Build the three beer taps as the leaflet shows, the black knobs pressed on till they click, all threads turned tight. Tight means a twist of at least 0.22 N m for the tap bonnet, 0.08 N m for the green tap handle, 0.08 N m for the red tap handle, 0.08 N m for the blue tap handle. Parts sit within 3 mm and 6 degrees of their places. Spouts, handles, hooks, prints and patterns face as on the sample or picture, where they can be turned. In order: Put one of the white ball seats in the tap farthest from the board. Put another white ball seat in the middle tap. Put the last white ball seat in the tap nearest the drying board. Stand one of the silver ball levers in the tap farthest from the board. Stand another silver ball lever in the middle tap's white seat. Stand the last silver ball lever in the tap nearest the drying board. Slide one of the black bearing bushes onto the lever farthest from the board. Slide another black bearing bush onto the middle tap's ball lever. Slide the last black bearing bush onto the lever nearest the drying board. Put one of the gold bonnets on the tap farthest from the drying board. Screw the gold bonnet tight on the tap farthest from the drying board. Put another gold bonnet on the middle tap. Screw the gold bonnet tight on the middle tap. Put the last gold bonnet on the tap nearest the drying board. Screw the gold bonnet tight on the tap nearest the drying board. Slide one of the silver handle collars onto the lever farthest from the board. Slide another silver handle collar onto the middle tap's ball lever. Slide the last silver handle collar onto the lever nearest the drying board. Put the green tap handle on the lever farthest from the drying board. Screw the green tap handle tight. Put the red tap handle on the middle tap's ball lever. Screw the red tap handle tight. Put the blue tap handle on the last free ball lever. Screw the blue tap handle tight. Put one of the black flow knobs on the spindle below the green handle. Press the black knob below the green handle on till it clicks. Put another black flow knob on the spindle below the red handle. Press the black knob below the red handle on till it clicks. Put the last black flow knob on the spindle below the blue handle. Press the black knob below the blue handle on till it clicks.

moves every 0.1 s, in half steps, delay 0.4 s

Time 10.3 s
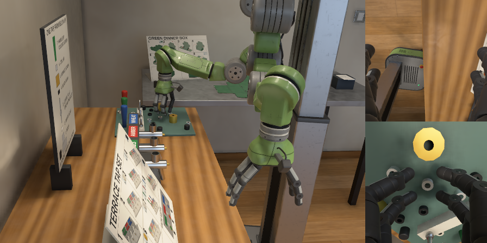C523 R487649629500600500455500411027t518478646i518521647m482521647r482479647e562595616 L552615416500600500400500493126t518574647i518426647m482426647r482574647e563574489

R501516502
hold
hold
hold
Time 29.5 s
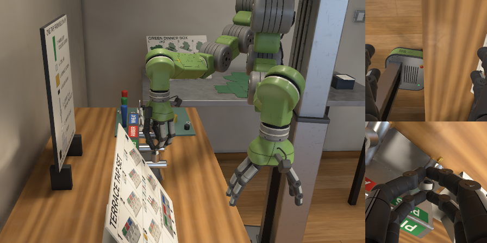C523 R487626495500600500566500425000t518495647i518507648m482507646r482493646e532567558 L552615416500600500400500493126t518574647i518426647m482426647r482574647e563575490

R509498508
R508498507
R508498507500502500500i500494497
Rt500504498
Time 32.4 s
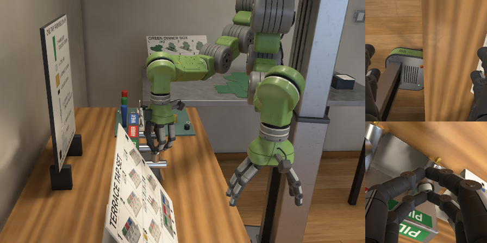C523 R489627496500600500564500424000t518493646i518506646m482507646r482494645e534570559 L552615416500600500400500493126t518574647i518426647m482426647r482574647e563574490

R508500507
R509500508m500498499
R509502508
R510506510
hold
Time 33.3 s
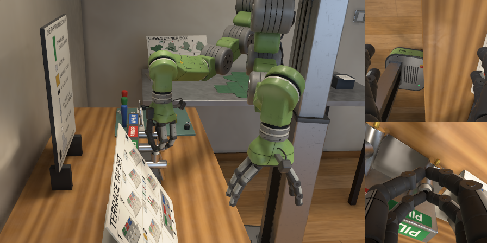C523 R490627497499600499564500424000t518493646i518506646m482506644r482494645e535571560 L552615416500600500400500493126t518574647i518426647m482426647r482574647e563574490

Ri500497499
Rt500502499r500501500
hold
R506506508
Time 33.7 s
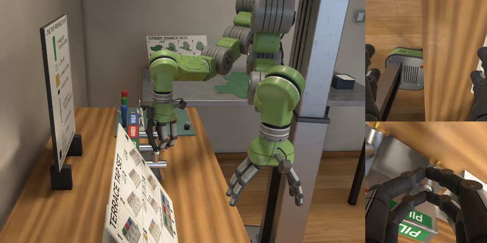C523 R490627497499600499565500424000t518493646i518506646m482506644r482494644e535572561 L552615416500600500400500493126t518574647i518426647m482426647r482574647e563575490

R506504508m500499500
R505502506
R502500506r500501500
hold
Rt500497501i500504501m500507502r500494502
Rt500499501i500502501m500502502r500499502
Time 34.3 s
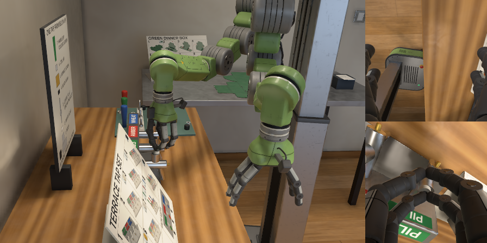C523 R491626498500600499564499424000t518493646i518506646m482506644r482494645e535572561 L552615416500600500400500493126t518574647i518426647m482426647r482574647e563575490

Ri500501501
R501498502t500501500i500499500m500502502
R501494502t500502500i500498500m500500502r500500501
R501492502t500502500i500498500m500499501r500501501
Rt500502500i500498500m500497500
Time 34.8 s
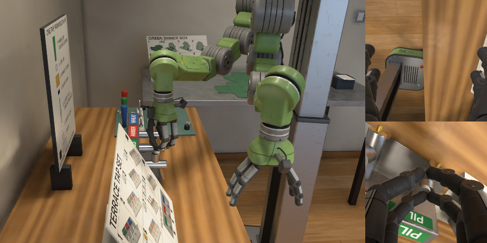C523 R491626498500600499564500423000t518492647i518508647m482508645r482493646e535572561 L552615416500600500400500493126t518574647i518426647m482426647r482574647e563574490

Rt500502499i500495498m500496498r500504498
Rt500507496i500488494m500489495r500511494
Rt500511494i500482491m500484492r500517491
R502494503t500509495i500485492m500486493r500514493
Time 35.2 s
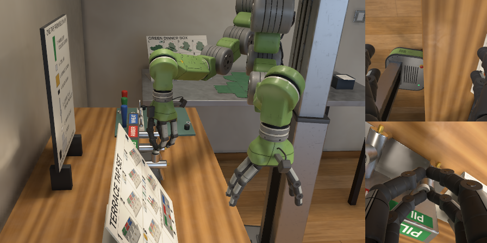C523 R490625498500600500564500424000t518493647i518507647m482507647r482494647e535571561 L552615416500600500400500493126t518574647i518426647m482426647r482574647e563574490

R499490506t500499498i500497497m500498497r500502497
R498490507t500487500i500512500m500511500r500487500
Rt500483501i500518501m500517501r500482501
hold
Rt500493501m500509501
hold
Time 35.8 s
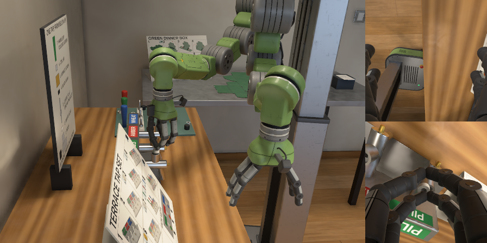C523 R490624498500600500564500424000t518491645i518506645m482508645r482493645e535571561 L552615416500600500400500493126t518574647i518426647m482426647r482574647e563574490

R501500502i500501500r500499500
R502508503t500501500
R501516504i500499500
R501518504m500499500r500501500
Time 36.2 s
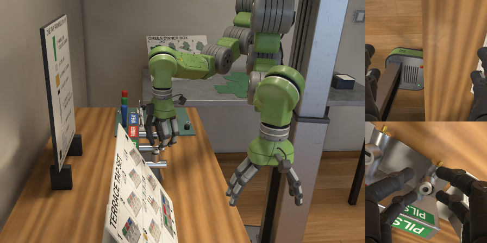C523 R490624498500600500564500424029t518477647i518523647m482522647r482478647e535571561 L552615416500600500400500493126t518574647i518426647m482426647r482574647e563574490

R502514503t500501500
hold
hold
hold
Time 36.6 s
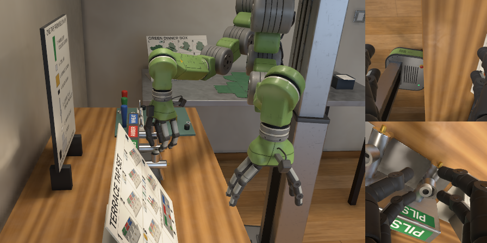C523 R490627499500600500564500424028t518478647i518522647m482522647r482478647e535572561 L552615416500600500400500493126t518574647i518426647m482426647r482574647e563574490

Rt500505500i500494500m500495500r500505500
hold
Rt500505500m500495500r500505500
Rt500505500i500494500m500495500r500505500
Rt500505500i500494500m500495500r500505500
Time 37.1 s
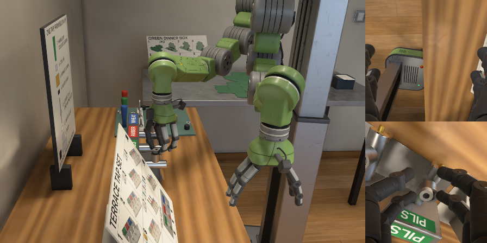C523 R490628499500600500564500424025t518479647i518521647m482521647r482479647e535572561 L552615416500600500400500493126t518574647i518426647m482426647r482574647e563574490

Rt500505500i500494500m500499500r500501500
Rt500505500i500494500
Rt500505500i500494500r500500499
Rt500505500i500494499
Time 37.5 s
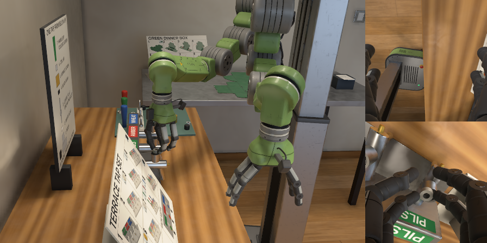C523 R490628499500600500564500424013t518485647i518515647m482516647r482484647e535572561 L552615416500600500400500493126t518574647i518426647m482426647r482574647e563574490

Rt500505500i500495500
Rt500502499i500496498m500494498r500506498
Rt500505497i500490495m500488496r500512496
R501496502t500501498i500495497m500494498r500506498
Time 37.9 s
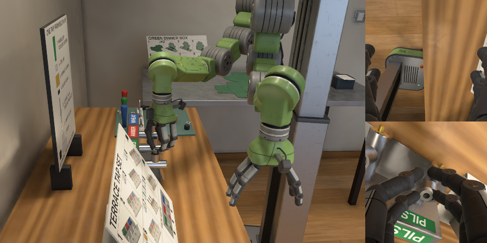C523 R490628499500600500564500424000t518492647i518507647m482517647r482483647e535572561 L552615416500600500400500493126t518574647i518426647m482426647r482574647e563574490

R501492502
R502492499
R502496496
R501498494
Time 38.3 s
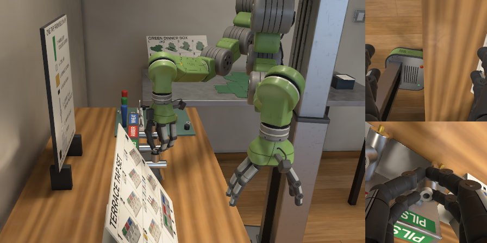C523 R490628499500600500564500424000t518493646i518505646m482515647r482485646e535572561 L552615416500600500400500493126t518574647i518426647m482426647r482574647e563574490

R501500494
R501500494
hold
hold
